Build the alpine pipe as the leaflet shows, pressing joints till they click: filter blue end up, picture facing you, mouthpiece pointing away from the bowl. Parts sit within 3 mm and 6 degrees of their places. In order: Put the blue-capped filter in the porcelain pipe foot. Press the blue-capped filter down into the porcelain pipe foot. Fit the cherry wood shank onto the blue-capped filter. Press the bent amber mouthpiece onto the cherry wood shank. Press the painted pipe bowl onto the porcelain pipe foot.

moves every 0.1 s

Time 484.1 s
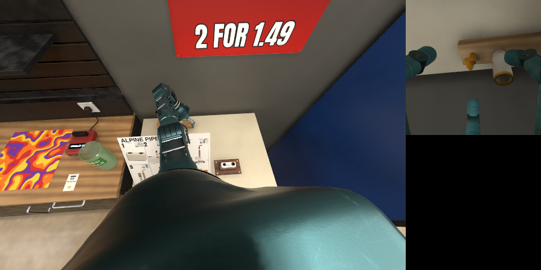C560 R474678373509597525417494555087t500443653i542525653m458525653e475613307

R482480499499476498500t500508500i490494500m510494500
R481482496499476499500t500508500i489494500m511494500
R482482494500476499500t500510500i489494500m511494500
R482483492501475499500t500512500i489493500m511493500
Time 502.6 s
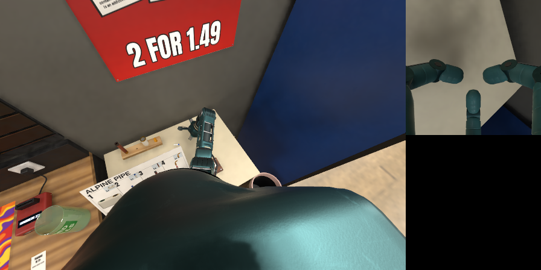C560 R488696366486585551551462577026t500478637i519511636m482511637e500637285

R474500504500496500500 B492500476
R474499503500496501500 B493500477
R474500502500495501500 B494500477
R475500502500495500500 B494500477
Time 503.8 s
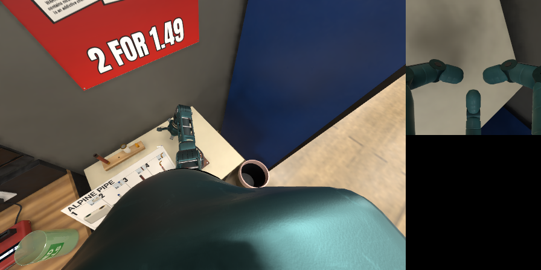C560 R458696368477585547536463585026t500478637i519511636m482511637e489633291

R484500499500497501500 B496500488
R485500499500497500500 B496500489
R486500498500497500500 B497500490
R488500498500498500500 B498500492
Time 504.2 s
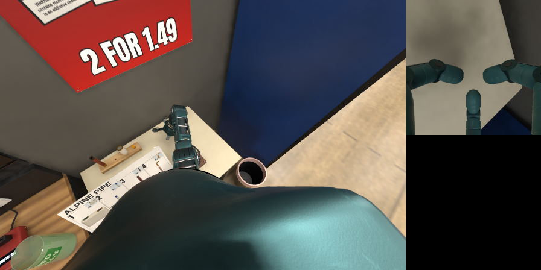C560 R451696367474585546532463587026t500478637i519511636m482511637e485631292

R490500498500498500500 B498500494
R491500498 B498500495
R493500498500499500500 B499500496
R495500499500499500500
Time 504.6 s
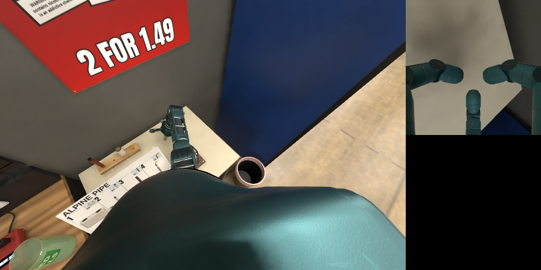C560 R447696366474585546531463587026t500478637i519511636m482511637e484631292

R491500497500498500500
R489500495500497500500 B501500499
R493500494 B502500496
R497500495 B503500494
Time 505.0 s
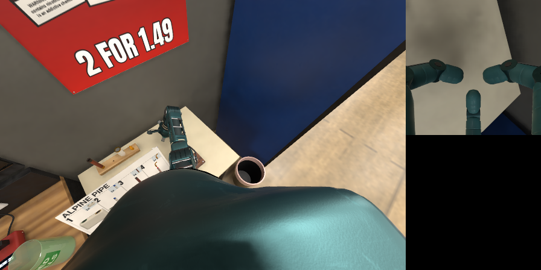C560 R444696364473585545528462588026t500478637i519511636m482511637e483631291

R498500494500499500500 B504500492
R497500493 B506500491
R495500491500499500500 B507500489
R493500490500498500500 B507500487
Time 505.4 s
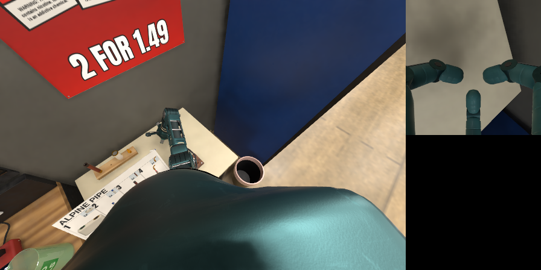C560 R442696361472585545527462589026t500478637i519511636m482511637e482634288

R492501488500497500500 B508500485
R492500486500497500500 B509500484
R491500485500497500500 B510500483
R489500484500497500500 B511500481
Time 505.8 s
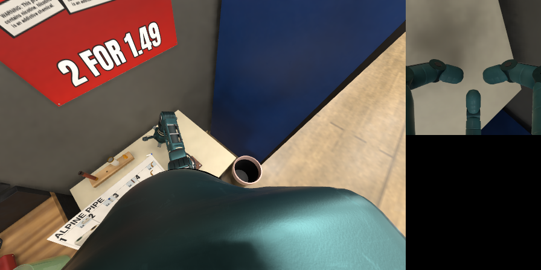C560 R438696355470585544523462590026t500478637i519511636m482511637e481636283

R489500482499497500500 B511500480
R488500481499497500500 B512500479
R487500479500496501500 B512500478
R487500478500496501500 B513500477
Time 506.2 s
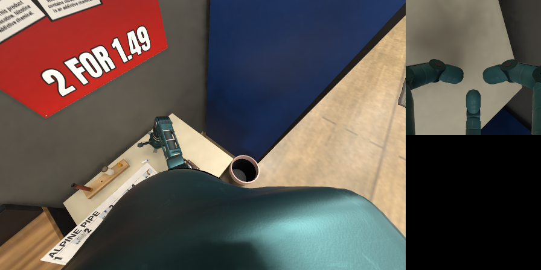C560 R434696347468585542519463591026t500478637i519511636m482511637e481639278

R487501477500495500500 B513500476
R486500476500495500500 B513500476
R486500475500495500500 B513500476
R486500475500495500500 B514500475
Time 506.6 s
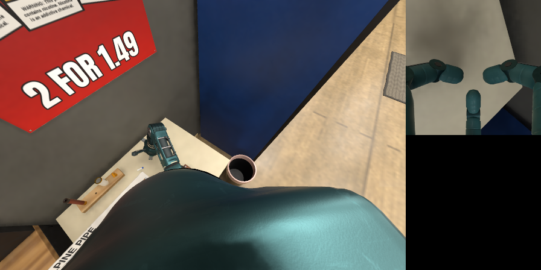C560 R427696335465585539511462592026t500478637i519511636m482511637e480642270

R486500475500496500500 B514500475
R487501474500496500500 B514500475
R487500474500495500500 B514500476
R487500474499495500500 B513500477
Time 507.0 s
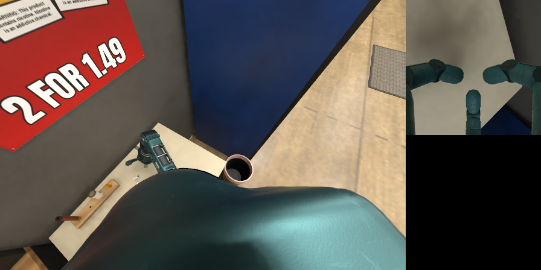C560 R421696324462585537505462592026t500478637i519511636m482511637e480645264

R488500474499495501500 B513500477
R489500475500495501500 B512500478
R490500476500495500500 B512500479
R490500477500495500500 B511500480
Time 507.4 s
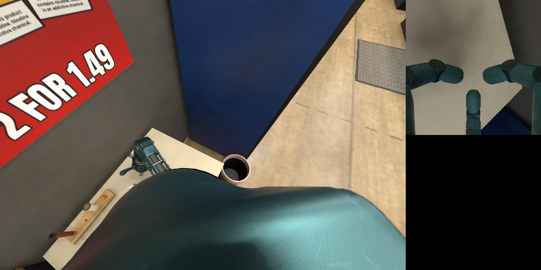C560 R416696313460585534498463593026t500478637i519511636m482511637e481646259

R491500478500496500500 B511500481
R492500479500496500500 B510500482
R492500480500496500500 B509500484
R493500481500496500500 B508500486
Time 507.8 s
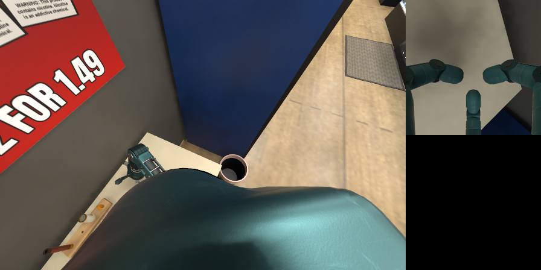C560 R412696303458585531493462592026t500478637i519511636m482511637e482647255

R494500482500496500500 B507500488
R494500485500497500500 B506500489
R495500487499498500500 B506500490
R496500489499498500500 B505500492
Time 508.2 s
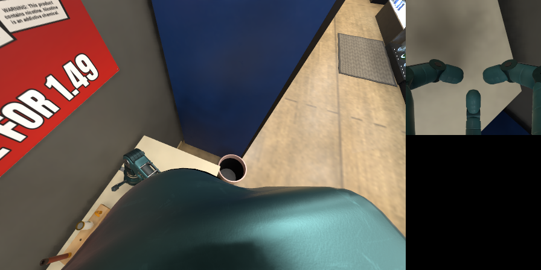C560 R410696297457585529489463592026t500478637i519511636m482511637e482648253

R496500491500498501500 B503500495
R497500493500498501500 B502500497
R497499494500498500500
R497499496
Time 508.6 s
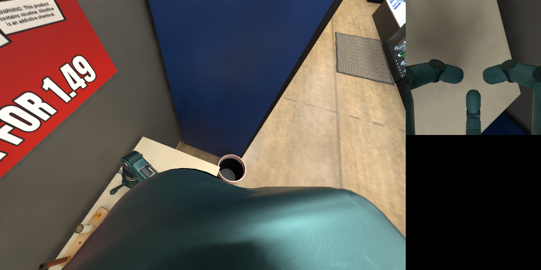C560 R408696294455585528487463592026t500478637i519511636m482511637e482648252

R498500498
R499500499
R500500499
hold
hold
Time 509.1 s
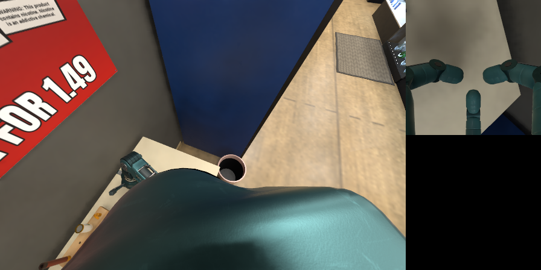C560 R408696294456585528487463592026t500478637i519511636m482511637e482648252

R499502495498500497500
R497504489496500494500
R495505484494500491500
R494506482493500489500
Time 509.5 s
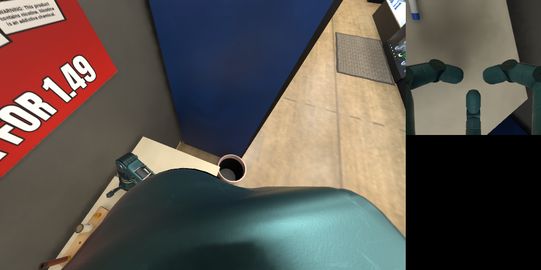C560 R407698289463590524484469594026t500478637i519511636m482511637e479647253

R494509479492500487500
R493510477491500486500
R493511476490500486500
R493512477491500486500
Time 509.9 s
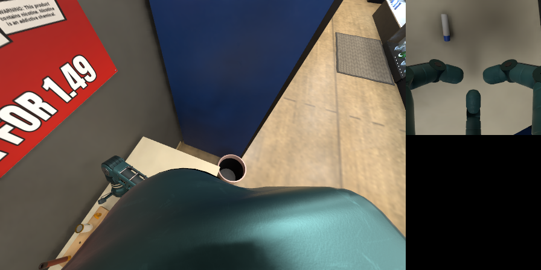C560 R405702279482598512479485597026t500478637i519511636m482511637e469644256

R494512480492500488500
R495512483493500490500
R497512487495500493500
R498511490496500495500
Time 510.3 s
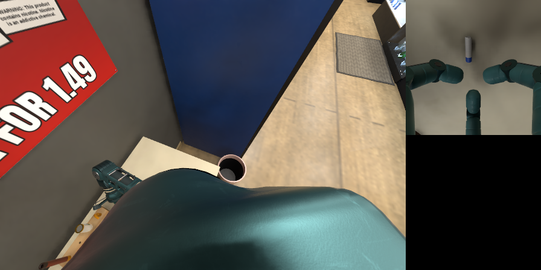C560 R403708271497600502478497598026t500478637i519511636m482511637e460639258

R499507494
hold
R500500500500500500500
hold
R500501501
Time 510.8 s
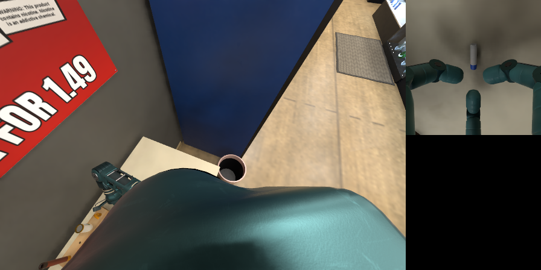C560 R403710270500600500478500598026t500478637i519511636m482511637e457638259

R501508501
R501514501
R500515501
R500512501
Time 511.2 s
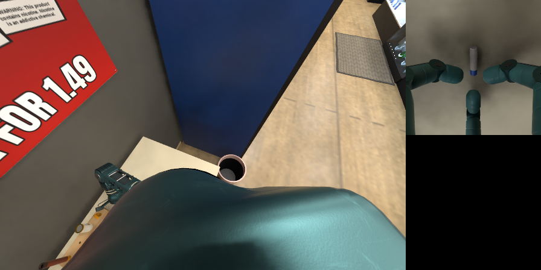C560 R403715270500600500478500598026t500478637i519511636m482511637e456637260

R500506500
R500502500500500500500
hold
hold
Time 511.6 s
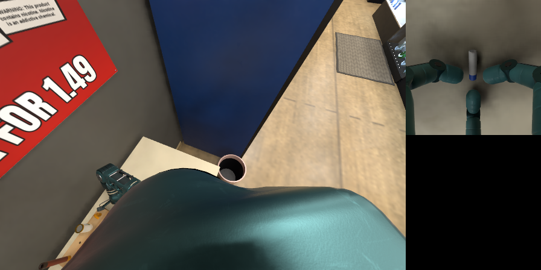C560 R403716270500600500478500598026t500478637i519511636m482511637e455636260

R500501500
R500502499
hold
hold
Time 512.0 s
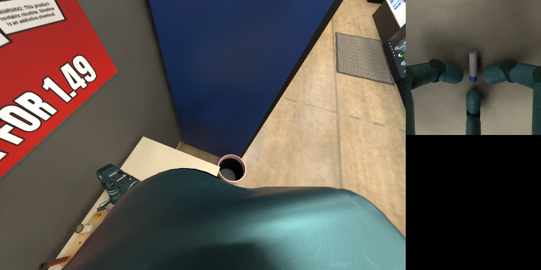C560 R403717270500600500478500598026t500478637i519511636m482511637e455636260

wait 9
Rt500506500i496498500m504497500
hold
Ri496498500m505497500
Rt500504500i496498500m505497500
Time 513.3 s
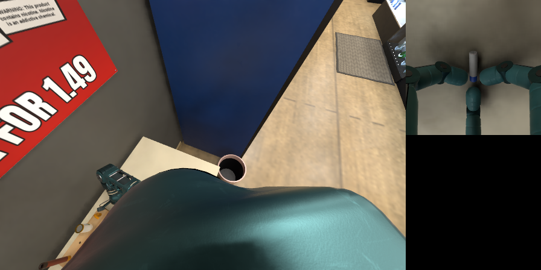C560 R403717270500600500478500598016t500484637i515509636m486508637e455636260

Rt500504500i496498500m505497500
Rt500504500i496498500m505497500
Rt500505500i496497500m505497500
Rt500502500i498499500m505497500
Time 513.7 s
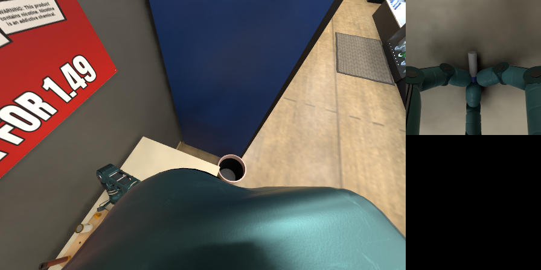C560 R403717270500600500478500598006t500488638i512507638m492505637e455636260

R500499500t500500499i500500499m505497500
Rt500502498i496498497m502499498
R500500500t500504497i494497496m502499496
Ri496497497m500500498
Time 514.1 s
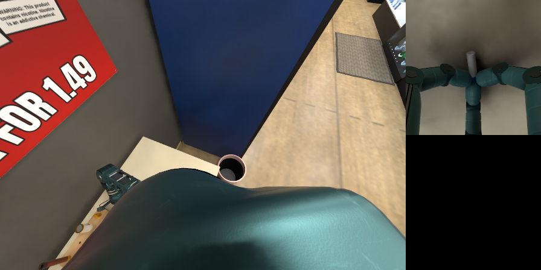C560 R403717270500600500478500598004t500489637i511506637m495503635e455636260

Rt500503498
hold
hold
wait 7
R501497500
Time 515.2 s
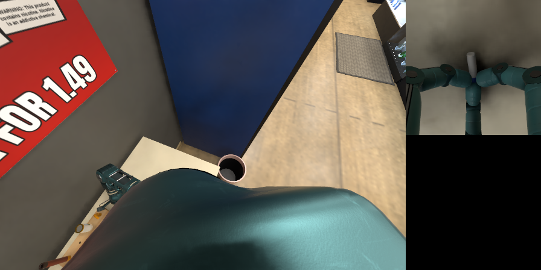C560 R403717270500600500478500598004t500489637i511506637m494503635e455636260

R501494500i496497497m500500501
R500492500
R500491500
R500490500
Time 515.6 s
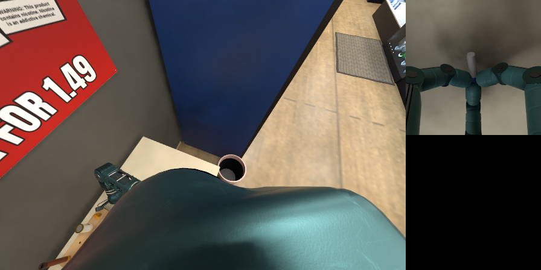C560 R403714270500600500478500598004t500489637i511506637m494503636e456637260

R500491500
R500495500
Rt500503498i495497496
hold
Rm501500499
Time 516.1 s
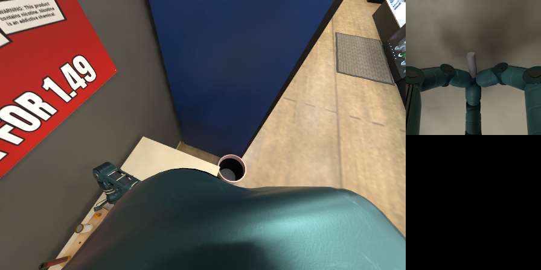C560 R403711270500600500478500598004t500489637i511506637m494503636e457638259

R500500501
R501499505501500502500
R502498510502500504500i495496496
R504498512502499506500
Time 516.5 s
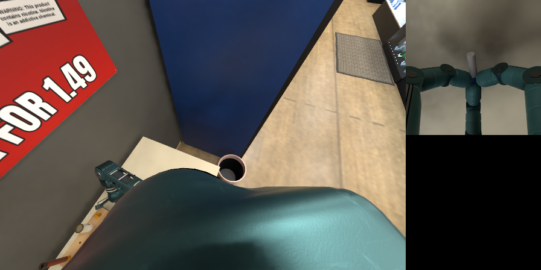C560 R404711273496600502478497598004t500489637i511506637m494503636e459639259

R504498513503498508500
R506498514505498509500i495496496
R507497516507497510500i495496496
R511497517508495511500t500504498i494496496
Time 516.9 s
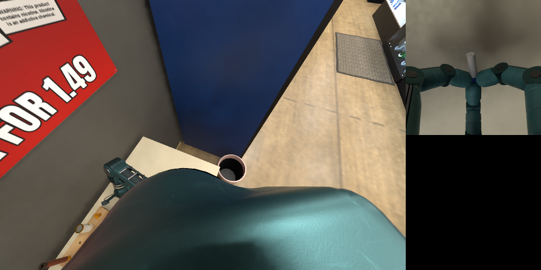C560 R406709280482598509475486596004t500489637i511506637m494503636e467642258

R515497518510494510500
R518496518511493508500
R521495518511493507500
R523494518512492505500
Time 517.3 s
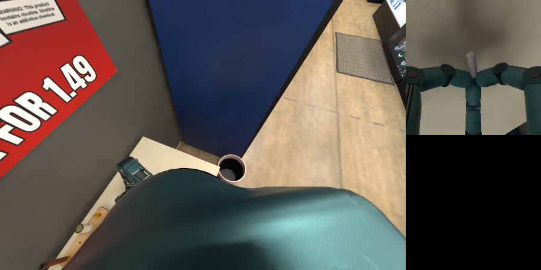C560 R414707288468592521468468589004t500489637i511506637m494503636e478647253

R523494517513491504500
R523494516513490502500
R524493515512491501500
R524492514512491499500
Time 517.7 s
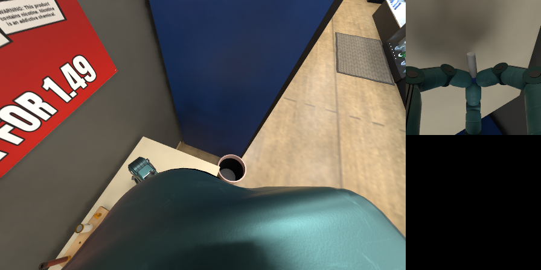C560 R424704295461586533457452576004t500489637i511506637m494503636e488649247

R524491513513491498500
R523490513513491497500
R523490512512491496500
R523489511512492494500
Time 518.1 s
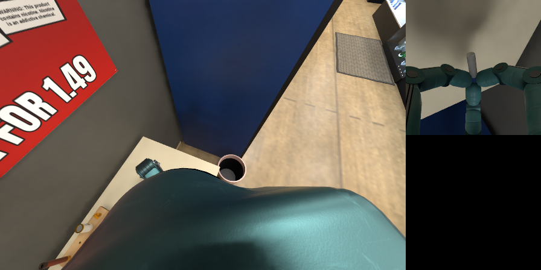C560 R434700301460581542444442559004t500489637i511506637m494503636e494650242

R522488511512493494500i494496495m501500500
R520487511511493493500
R519488509510493493500
R515489508508494493500
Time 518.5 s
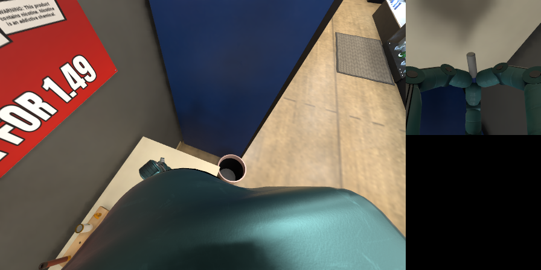C560 R443694305463578551433440543004t500489637i511506637m494503636e498650238

R513490506506496493500
R510492505505497494500
R507494504503498495500
R503496502502499497500
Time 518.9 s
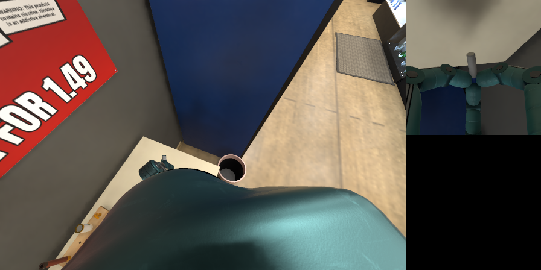C560 R447691308467578554426443537004t500489637i511506637m494503636e499650237

hold
R500501500
hold
R500500500
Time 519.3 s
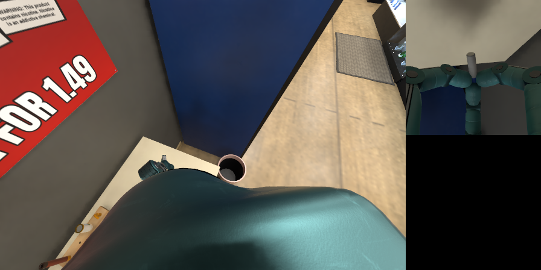C560 R447691308467577554426443536004t500489637i511506637m494503636e499650237

B492500500
B477500500
B462500500
B452500501
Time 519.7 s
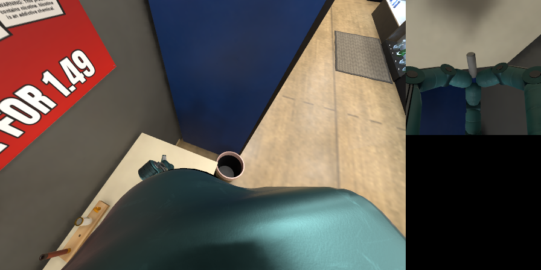C561 R447691307467578554426444537004t500489637i511506637m494503636e499650238

B445500501
B444500501
B449500500
B460500500
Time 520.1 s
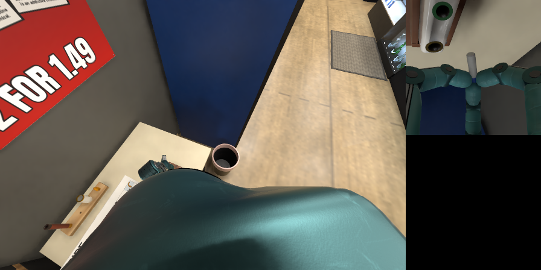C560 R447690308467577554426443536004t500489637i511506637m494503636e498650241

B473500500
hold
hold
hold
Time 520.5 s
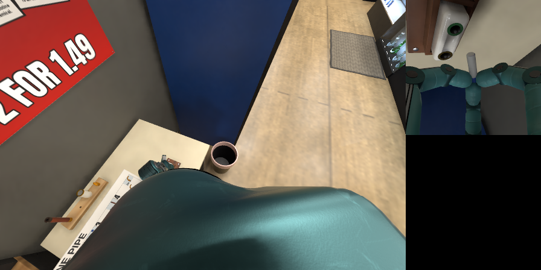C560 R447691308467577554426443536004t500489637i511506637m494503636e499650238

hold
hold
hold
hold
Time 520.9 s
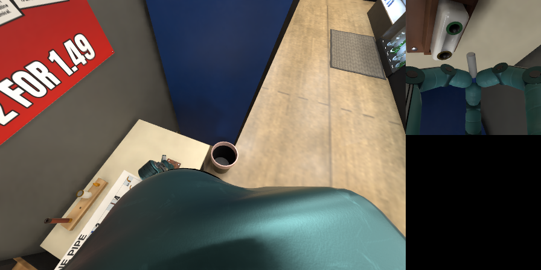C560 R447691308467577554426443536004t500489637i511506637m494503636e499650238

hold
hold
R500501503503500499500
R502500503507501498500
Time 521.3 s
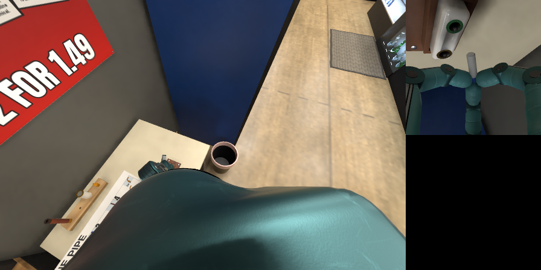C560 R447691308468576556426443535004t500489637i511506637m494503636e500650237

R503500503510501498500
R504500504512502497500
R504501506514502496500
R504501508516502496500
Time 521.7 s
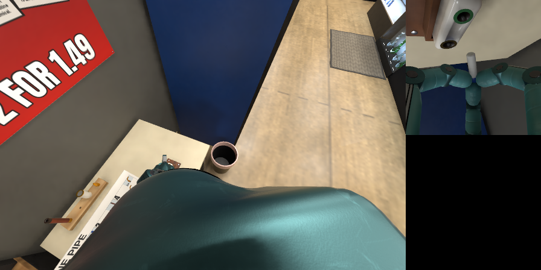C560 R449691311473565571423441525004t500489637i511506637m494503636e503650235

R504502508516502495500
R504502507516502495500
R504502507516503496500
R504503507516503496500
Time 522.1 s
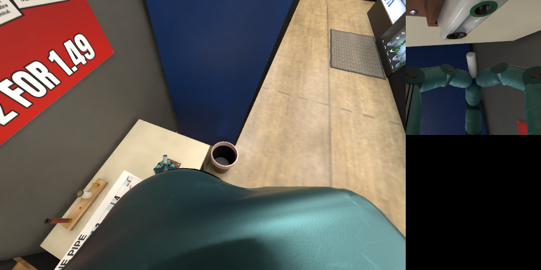C560 R451691315480548586420441514004t500489637i511506637m494503636e505649235

R503503506514502496500
R503503505512501497500
R502504505509501498500
R502504504506501498500
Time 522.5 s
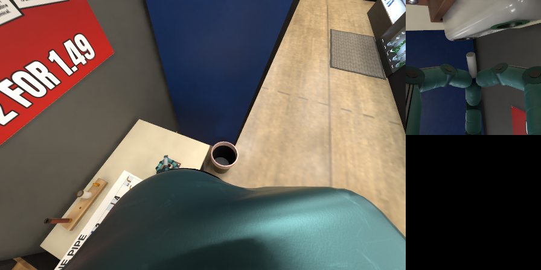C560 R452692317483535592418443506004t500489637i511506637m494503636e505649235

R501502501504501499500
R500501500
R500501500
hold
hold
